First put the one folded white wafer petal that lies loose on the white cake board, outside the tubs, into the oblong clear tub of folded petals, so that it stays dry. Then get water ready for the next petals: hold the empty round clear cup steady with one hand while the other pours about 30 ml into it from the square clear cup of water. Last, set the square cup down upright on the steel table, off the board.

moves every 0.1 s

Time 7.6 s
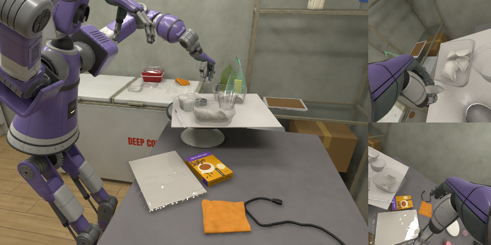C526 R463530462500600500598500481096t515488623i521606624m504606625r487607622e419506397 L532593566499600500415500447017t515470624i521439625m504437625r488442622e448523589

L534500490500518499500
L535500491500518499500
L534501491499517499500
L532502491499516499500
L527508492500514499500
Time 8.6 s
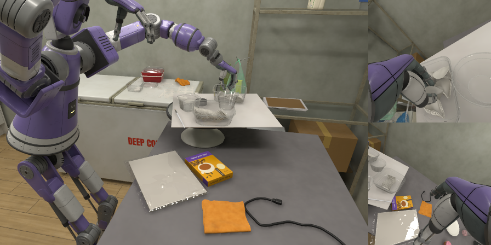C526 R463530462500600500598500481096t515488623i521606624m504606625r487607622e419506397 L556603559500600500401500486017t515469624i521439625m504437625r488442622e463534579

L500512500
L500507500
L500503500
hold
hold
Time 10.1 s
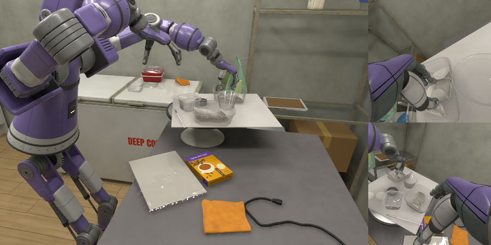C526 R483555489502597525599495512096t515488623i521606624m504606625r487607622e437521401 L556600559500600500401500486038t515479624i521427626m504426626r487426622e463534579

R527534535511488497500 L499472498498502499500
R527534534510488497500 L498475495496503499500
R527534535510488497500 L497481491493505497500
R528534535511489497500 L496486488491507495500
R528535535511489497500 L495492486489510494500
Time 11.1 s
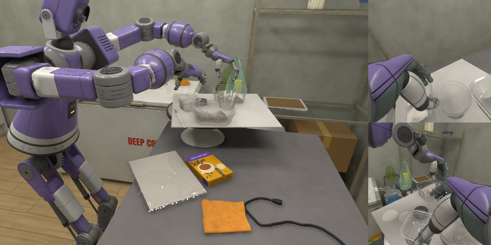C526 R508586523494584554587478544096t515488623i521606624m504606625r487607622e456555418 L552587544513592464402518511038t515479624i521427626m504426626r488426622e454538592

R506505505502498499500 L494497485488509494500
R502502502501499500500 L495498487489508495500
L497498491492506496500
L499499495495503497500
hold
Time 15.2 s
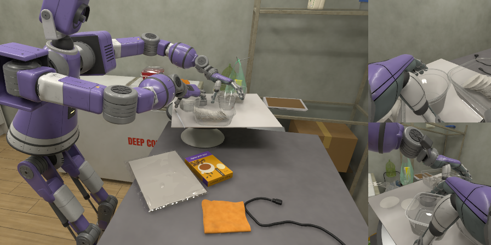C526 R507609530494583555587477543096t515483620i521611621m504613622r487614618e457571425 L552608532511585448408528527096t515521618i521387620m504387622r487386618e458556591

Lt500498501i500501500
Lt500499500i500502501
Rt500501501i500498501m500497502r500497502 Lt500497502m500503502r500504502
Rt500503503i500496503m500494503r500495503 Lt500496503i500503503m500505503r500506503
Rr500495503 Li500504503m500505503
Rt500505503i500495503m500494502r500494502 Lt501495502m500506501r500505502
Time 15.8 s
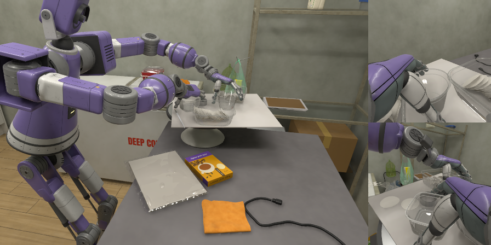C526 R507609530494583555587477543096t515483621i521610623m504608624r488610620e457571425 L552608532511585448408528527096t515517621i521389622m504392625r488391621e458556591

Rt500508503i500493503m500495501r500494501 Lt501500500i500501500m500506501r500505501
Ri500493502m500495500 Lm500505500
Rt500501500i500499500m500495500r500494500 Lm500506500r500505500
Rm500495500r500494500 Lm500505500r500505500
Rm500494500r500494500 Lm500505500r500505500
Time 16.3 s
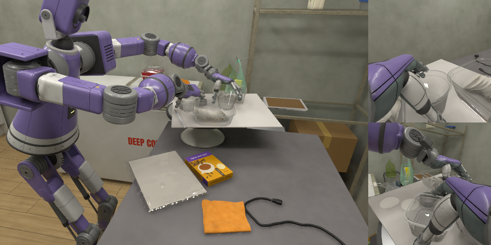C526 R507609530495583555587477543096t515487623i522605625m504601625r488601621e457571425 L552608532511585448408528526096t516517621i522391623m504400625r488399621e458557591

Rm500494500r500494500 Lm500505500r500505500
Rt501500500m500495500r500494500 Lm500505500r500505500
Rm500494500r500494500 Lm500505500r500505500
Rm500495500r500494500 Lm500505500r500505500
Rm500495500r500494500 Lm500505500r500505500
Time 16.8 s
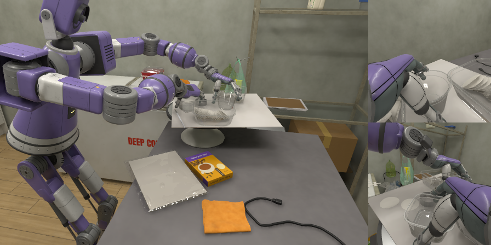C526 R507609530495583555587477543096t515486622i522604625m504592625r488591621e457571425 L552608532511585448408528527096t516517621i522391623m504408625r488406621e458556591

Rm500495500r500494500 Lm500505500r500505500
Rm500495500r500494500 Lt499494502i499505502m500501500r500499500
Rt499511503i499499500m500499500r500504500 Lt499489504i499507503m500501500
Rt499518504i499496501r500506500
Rt499523504i500493502m500498500r500505500 Lt501492502m500503500
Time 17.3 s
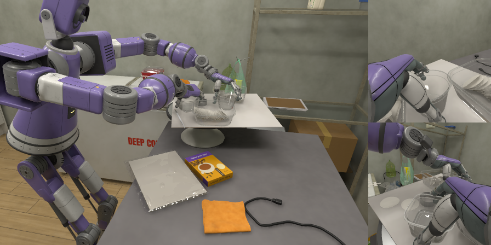C526 R507609530495583555587477543091t515490623i521603625m504590625r488591621e457571425 L552608532511585448408528527096t515512623i521393624m504408625r488407621e458556591

Ri500491502m500495500r500501500 Lt501495501m500505500
Rt500513502m500493499r500498500
Rt501511502m500492499 L500502500
Ri498493502 Lt500496501i500506502m500504500
Lt500491503i499511503m500509499r500501500
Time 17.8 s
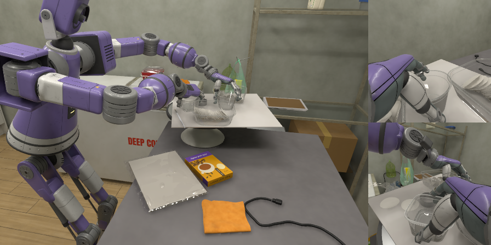C526 R507609530495583555587477543084t515497625i522601626m504590625r487591621e457571425 L552608532511585448408528526092t516509623i521394624m504410625r488407621e458556591

Lt500490503i499512503r500504500
hold
Lt499488503i499512503m500510499
hold
hold
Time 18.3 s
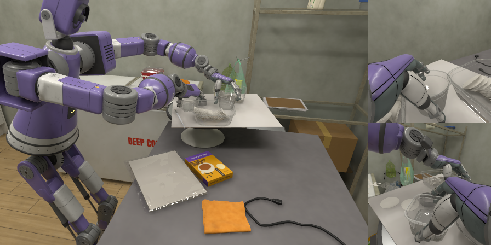C526 R507609530495583555587477543083t516498625i522601626m504590625r487591621e457571425 L552608532511585448408528526089t516507625i521396625m504410625r488411621e458556591

hold
Rt499510502i499492502r500500501
L500502500
R501501500 L500500500
R501499500 L500496500
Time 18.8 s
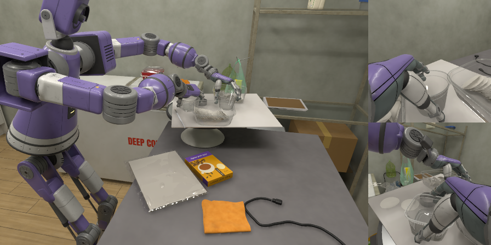C526 R507609530495583555587477543084t516496625i522601626m504590625r487592622e457571425 L552607532511585448408528526087t515505625i521396625m503410625r488411621e458556591

R500495500 L500489500
R500486500 L500478500
R500477500t498510501i499493502 L500471500
R500471500 L500466500
R500466500 L500467500
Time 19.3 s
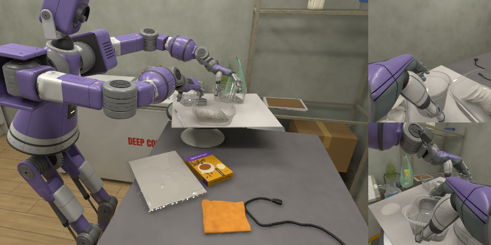C526 R507600530495583555587477543082t514497625i521600626m503590625r487592622e457565425 L552596532511585448408528527086t515505625i521397625m503411626r488411621e457550591

R500466500 L500474500
R500468500 L500482500
R500476500 L500492500
R500483501 L500497500
R500492500t501510501i499495501r500499500
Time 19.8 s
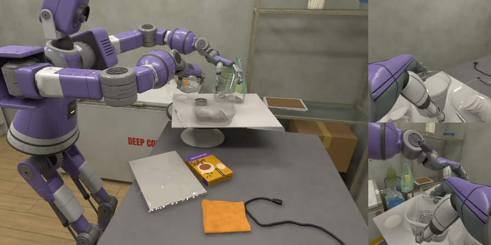C526 R507586530494583555587477543083t514497625i521599626m503589625r487592622e458557425 L552588532510585448408528527086t515505625i521397625m503411626r488411621e456546591

R500498500
hold
Rt501510502m501495500
hold
hold
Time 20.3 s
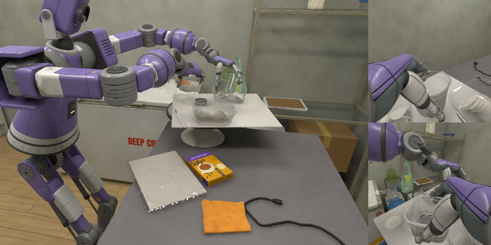C526 R507585530494583555587477543083t515496625i521599626m503589626r487591622e458556425 L552588532510585448408528527086t515505625i521397625m503411626r488411621e456546591

R499500497
R498499494500501500500
R499499495
Le501507501
R500500499
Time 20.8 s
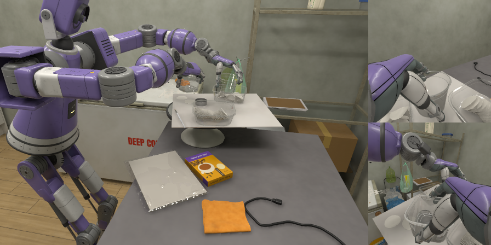C526 R507585529495583555588477543083t515496625i521599626m503589626r487591622e457556423 L552588532510585448408528527086t515505625i521397625m503411626r488411621e456547592

R497500493501501500500 L498501498
R494498483 L495500493
R491497473501503499500 L489499487500499499500
R489496466500504499500 L483499480499497499500
R488496464500504500500 L479500475499497499500e493483503
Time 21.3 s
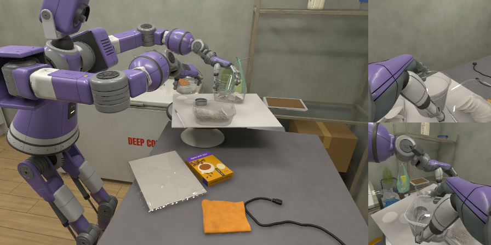C526 R504584519498583556589476539083t515496625i521599626m503589626r487591622e454557412 L548588527512585448407529525085t515505625i521397625m503411626r488411621e454544593

R488495463501503500500 L477500472500497499500e496475498
R489496466501503500500e488497481 L478500472500497499500e497467491
R491497471501503500500i498495501m502494499r500499500e484498474 L480499476499497500500e498474492
R492500475500502500500 L481503480499498501500
R493496478500502499500 L484499481499498499500
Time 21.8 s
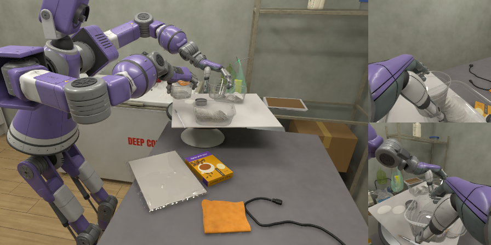C526 R498582502502582557591475533083t515496625i521599626m504589626r487591622e445556397 L537587514516584448407530520085t515505625i521397625m503411626r488411621e453534591

R491497475500503500500 L482502478499497499500
R488496465501504500500 L476500471499496499500
R486495457501504499500 L471499465499496498500
R485495454501504499500 L469498462499496498500
R486495455501505500500 L469499462499495498500
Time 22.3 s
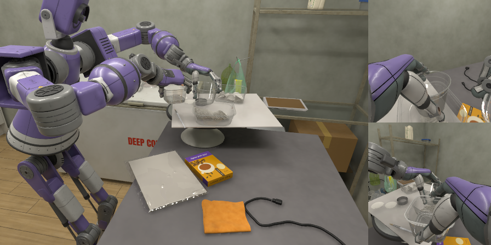C526 R492580483508581558593473526083t515496625i521599626m504589626r487591622e431557382 L524588498522583448406533513085t515505625i521397625m503411626r488411621e455543592

R486496457501505500500e459496472 L470500463499495499500e517496480
R486496457501504500500e457495475 L469500463498496499500e519489474
R485495455501504499500e454497477 L469500462499496498500
R485495455500505500500e454498481 L469501462499496498500t498493501i500511502
R486495457500505500500 L469501463499496499500
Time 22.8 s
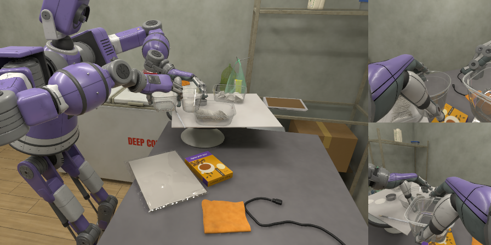C526 R485578459514580559594472517083t515496625i521599626m504589626r487591622e407556369 L508588478529581449407536505085t515505625i521398625m503411626r488411621e466540577

R489494464499504500500 L472499467499496499500
R491496470497503502500 L476502472500497499500
R494494478495502503500 L482500477500498499500t501493502i499507502m501508500e514514472
R497494486494502505500 L488500484e512536485
R501495495492501506500 L494501493500499500500e508539495
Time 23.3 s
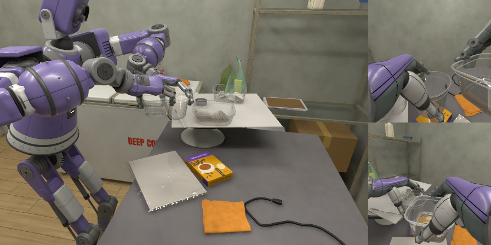C526 R480575444514584553596476513083t515496625i521599626m504589626r487591622e395554366 L496587464533580450407538500086t515506625i521399625m504412626r488411621e474545561

R503494501489501507500t501511502i499496501m500494500r500499500 Le503523499
R504493505488500507500
R505493507488500508500 L500500500499500500500
R505495507489500508500
R505495507490500507500e524482511
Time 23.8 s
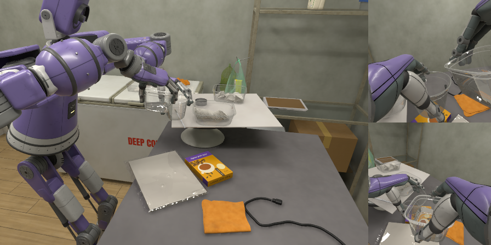C526 R482572446502594535598492516083t516497625i521600626m504590626r487591622e408548370 L496587464533580449407538499086t515506625i521399626m504412626r488411621e475551561

R504495506491500506500e521484511
R503496505492500505500
R502498503494500503500t499510501i500495501m501493499
R502498502496500502500
hold
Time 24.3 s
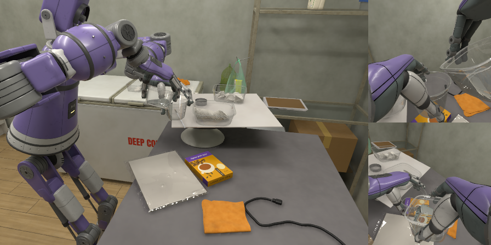C526 R483571447494597523599502516082t516497625i521599626m504589626r487591622e416542375 L496587464533580449407538499085t515506625i521399626m504412626r488411621e475551561

hold
hold
hold
hold
hold
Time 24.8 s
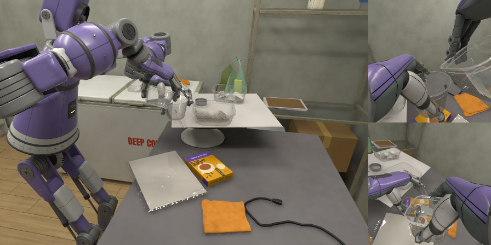C526 R483571448494597523599502516082t515496625i521599626m504589626r487590622e417542375 L496587464533580449407538499085t515506625i521399626m504412626r488411621e475551561

hold
R500500500
hold
hold
hold
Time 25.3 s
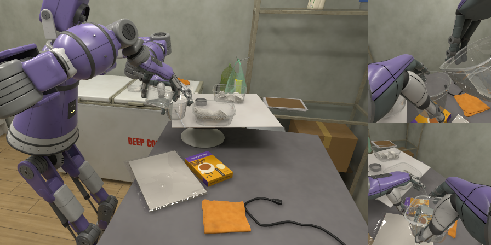C526 R483571448494597523599502516082t515496625i521599626m504589626r487590622e417542375 L496587464533580449407538499085t515506625i521399626m504412626r488411621e475551561

hold
hold
hold
hold
hold
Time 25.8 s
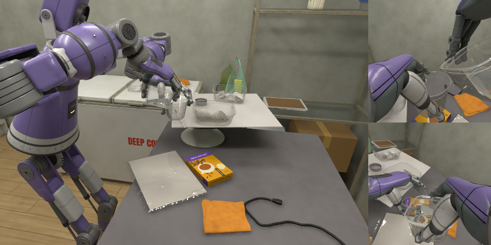C526 R483571448494597523599502516082t515496625i521599626m504589626r487590622e417542375 L496587464533580449407538499085t515506625i521399626m504412626r488411621e475551561

hold
hold
hold
hold
hold
